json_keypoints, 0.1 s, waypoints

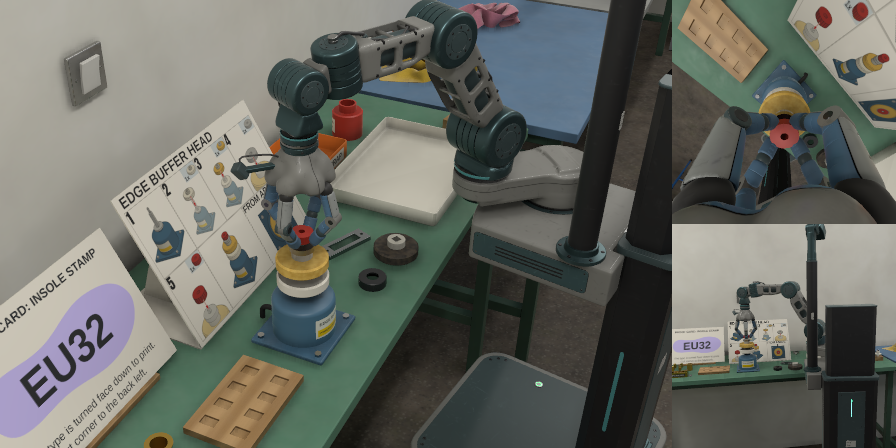R 292 539 214, 0 0 -100, 15 -99 0, 29, tips 0 -23 157, 24 0 157, 0 25 157, -24 0 157. Base. Camera -439 1491 1030, 48 -68 -55, -82 -57 0
{"arm": {"points": [292.0, 538.6, 334.2, 288.4, 562.8, 214.2, 295.5, 514.7, 214.1], "thumb": [0.0, -22.9, 157.0], "index": [23.8, 0.0, 156.7], "middle": [0.0, 24.7, 157.1], "ring": [-24.0, 0.0, 156.9]}, "base": [0.0, 0.0, 0.000]}

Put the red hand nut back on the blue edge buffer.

{"arm": {"points": [291.3, 538.2, 334.3, 287.9, 555.6, 214.3, 294.6, 520.9, 214.3], "thumb": [0.0, -20.9, 156.0], "index": [20.8, 0.0, 155.2], "middle": [0.0, 21.3, 155.7], "ring": [-20.5, 0.0, 155.4]}, "base": [-0.1, 0.0, 0.001]}
